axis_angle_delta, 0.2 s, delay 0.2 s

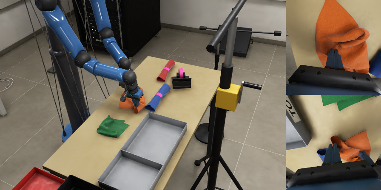R 577 -193 75, 0 21 -98, -100 1 0, 2. L 445 -71 18, 7 -7 -100, 100 -1 7, 2. Base. Camera 1289 -1346 1165, -40 69 -60, 89 46 -6

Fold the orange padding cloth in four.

right position: -0.1 0.1 0.5; rotation: -0.82 -0.56 -0.03 1.0; gripper: 0.0
left position: 0.3 0.7 1.4; rotation: 0.45 -0.89 0.01 1.0; gripper: 0.0
base: 0.0 0.0 0.0
